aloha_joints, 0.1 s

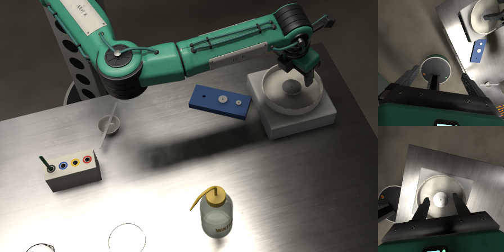R joints 86 35 -84 77 91 -79 158, 727 -186 132, 12 23 -96, 89 -45 0, 59. L joints 106 17 -81 99 -72 101 -95, 500 -10 317, 0 0 -100, 0 -100 0, 110. Torso joints 627. Camera 863 -990 1097, -28 48 -83, 91 42 -6
[1.855, 0.300, -1.406, 1.722, -1.263, 1.769, -1.667, 1.00, 1.505, 0.615, -1.463, 1.347, 1.595, -1.375, 2.757, 0.54, 0.627]

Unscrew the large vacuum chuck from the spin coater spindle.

[1.854, 0.299, -1.406, 1.721, -1.263, 1.769, -1.667, 1.00, 1.499, 0.618, -1.465, 1.353, 1.589, -1.368, 2.771, 0.54, 0.627]
